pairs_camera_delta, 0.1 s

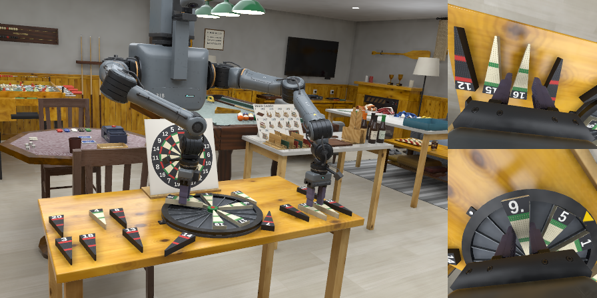R -147 184 1499, -14 96 24, 13 -22 97, 30. L 353 206 1578, -8 97 23, -86 5 -50, 43. Base. Camera 586, 7 -97 -23

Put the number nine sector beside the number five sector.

R: position x=+4 y=+10 z=+2 rotation rx=-0.1 ry=+0.0 rz=-0.1 grip=-4 | L: position x=-2 y=+7 z=+3 rotation rx=+0.1 ry=+0.1 rz=-0.2 | base forward=+0 left=+0 turn_left=+0.0
